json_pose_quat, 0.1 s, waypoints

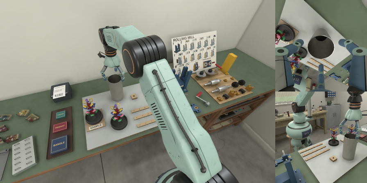R 631 -81 212, 1 1 -100, -12 -99 -1, 106, tips 0 -61 146, 53 31 147, -53 30 147. Base. Camera 37 164 736, 56 -40 -73, -58 -82 0
{"arm": {"position": [0.631, -0.081, 0.212], "rotation": [0.004, -0.998, 0.062, -0.004], "gripper": 0.106, "thumb": [0.000, -0.061, 0.146], "index": [0.053, 0.031, 0.147], "middle": [-0.053, 0.030, 0.147]}, "base": [0.000, 0.000, 0.000]}

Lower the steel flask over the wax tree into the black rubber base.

{"arm": {"position": [0.633, -0.080, 0.176], "rotation": [0.000, -0.998, 0.062, 0.000], "thumb": [0.000, -0.061, 0.147]}}
